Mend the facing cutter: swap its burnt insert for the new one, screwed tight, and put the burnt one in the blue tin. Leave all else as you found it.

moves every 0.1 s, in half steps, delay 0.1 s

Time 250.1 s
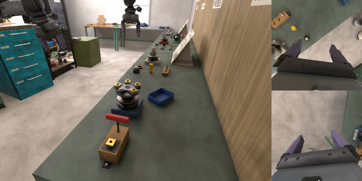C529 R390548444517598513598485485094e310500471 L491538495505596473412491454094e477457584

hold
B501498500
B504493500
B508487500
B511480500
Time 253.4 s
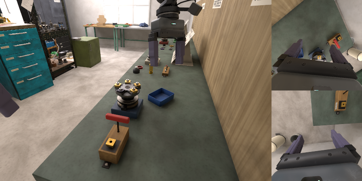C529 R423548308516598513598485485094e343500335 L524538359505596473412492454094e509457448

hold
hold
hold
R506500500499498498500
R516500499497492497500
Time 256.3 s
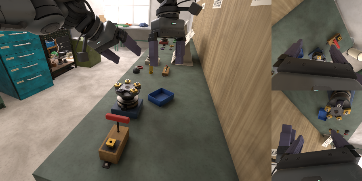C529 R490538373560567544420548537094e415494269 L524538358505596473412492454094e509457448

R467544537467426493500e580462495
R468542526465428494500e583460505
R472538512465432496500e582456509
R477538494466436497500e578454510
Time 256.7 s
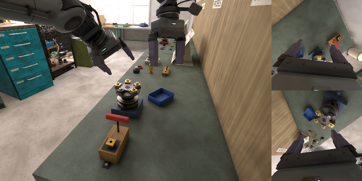C529 R483548379537577552419554478094e432485270 L524538358505596473412492454094e509457448

R481536478464440498500e574452512
R485534463465446500500e568450513
R491528448465450502500e560448514
R496522437466456504500e552448514
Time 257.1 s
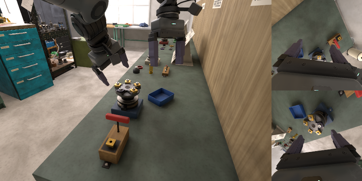C529 R480555371518590541438542434094e446474272 L524538358505596473412492454094e509457448

R499518434466462504500e548448515
R503512430466466506500e544452516
R507504431468472505500e537456514
R509500433472476504500e531458512
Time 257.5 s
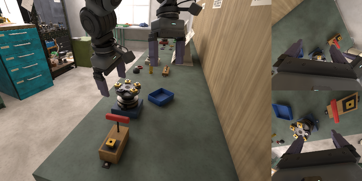C529 R480558355506598520458521412094e455464275 L524538358505596473412492454094e509457448

R509496439476480505500e524464512
R509494445479484506500e520470511
R508492456483488505500e517472509
R506494465487492504500e512478507
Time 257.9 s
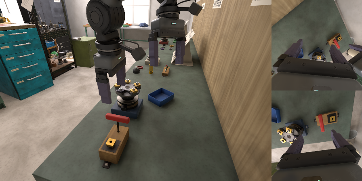C529 R482557343501600505469505405094e460456277 L524538358505596473412492454094e509457448

R505496476490494503500
R502498487
hold
hold
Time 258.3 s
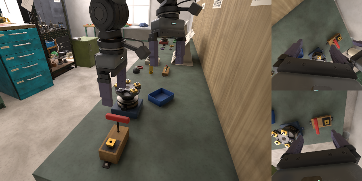C529 R483556339500600501472500404094e461455277 L524538358505596473412492454094e509457448

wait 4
R501500502
hold
hold
R500502500498500499460 L499500504500500500460
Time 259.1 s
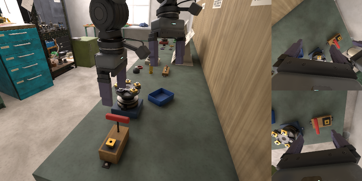C529 R483556340500600501472501404094e461455278 L524538358505596473412492454094e509457448

R499516498498500499460 L494500523499496498460
R500532500500500500460 L491500546499490496460
R498550501500500500460 L483502572498486494500
R500560500500500500468 L478500590497482490460
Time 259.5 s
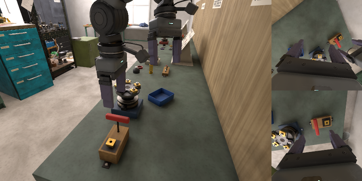C529 R483561340500600500472500404068e461458279 L522538365508596473414493449073e508458459

R498556501500500500500 L477500600497480490464
R500542500 L475502601497480490500
R501522498 L477502600495482491500
L477502600495482491500
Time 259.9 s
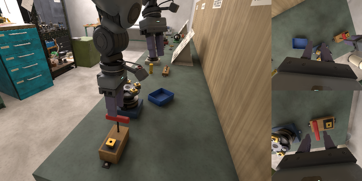C529 R483572340500600499472500404043e460464281 L517538387520594472422498437030e499457482

R500500500 L477506599495482491500
L478512596493482492500
L479520594494482493500
L480524589494482493500
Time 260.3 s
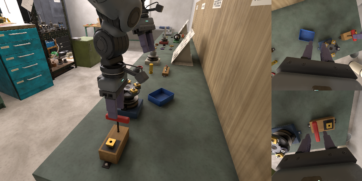C529 R483572340500600500472500404043e460464281 L512540409530591472432500427030e484454503

L481528585493484492500
L480532581493486492500
L484532567494488493500
L489526549496492495500
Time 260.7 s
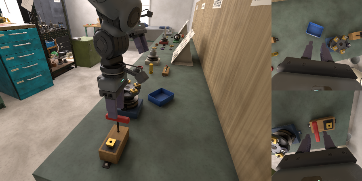C529 R483572340500600500472500404043e460464281 L508547428538588472441500419030e468449516

L497514526497496497500
L500504508499498498500
hold
L499500498
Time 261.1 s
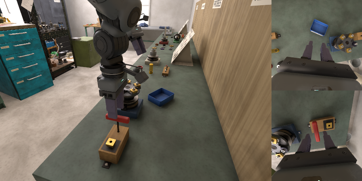C529 R483572340500600500472500404043e460464281 L507549433541587472443500418030e465448518

R500504500
R500520500
R502540499
R502546499
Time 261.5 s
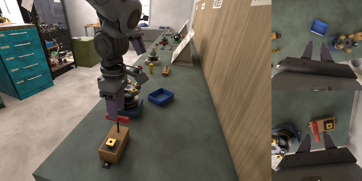C529 R483575339500600499472499404043e459466283 L507549432541587472443500418030e465448518

R502544501
R502538501
R500532500
R499518498
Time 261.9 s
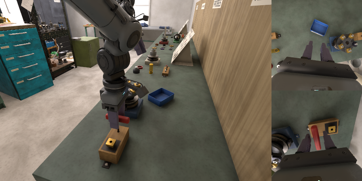C529 R484585339500600499472500404043e459471286 L507549432541587472444500417030e465448518

hold
hold
R501498502500500500460
R501498502500500500460
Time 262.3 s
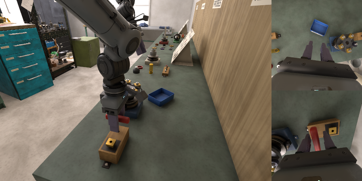C529 R483586339500600499472499404043e459471286 L507549432541587472443500418030e465448518

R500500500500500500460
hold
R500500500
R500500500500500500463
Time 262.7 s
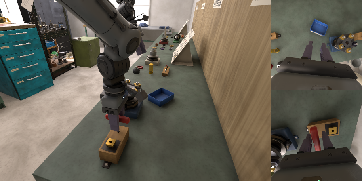C529 R483586339500600499472499404022e459471286 L507549432541587472443500417030e465448518

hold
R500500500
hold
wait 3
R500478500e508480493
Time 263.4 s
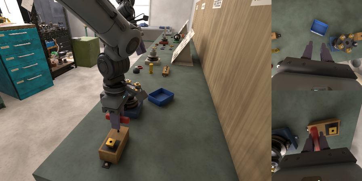C529 R483586339500600499472499404021e459471286 L507549432541587472443500417030e465448518

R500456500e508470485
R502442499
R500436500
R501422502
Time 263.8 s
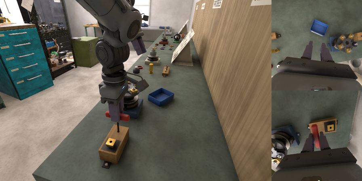C529 R483574339500600500472500404019e460464282 L507549432541587472443500418030e465448518

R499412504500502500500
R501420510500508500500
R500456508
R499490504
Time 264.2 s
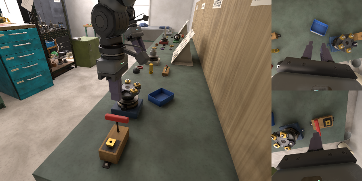C529 R484559341501600500468500405000e461457279 L507549432541587472443500418030e465448518

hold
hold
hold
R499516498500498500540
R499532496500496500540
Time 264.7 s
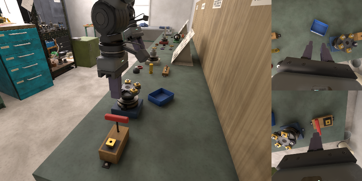C529 R484559341500600500469500405000e461458279 L507549432541587472443500417030e465448518

R496540495500496500540
R498540494500496500540
R498538494500496500539
R498534494500496500500
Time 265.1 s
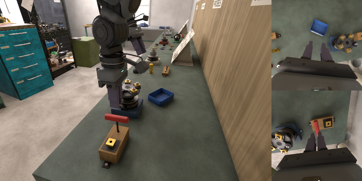C529 R483568340500600499472499404026e460462281 L507549432541587472444500417030e465448518

R499520498502496499500
hold
R500500500500500500500
hold
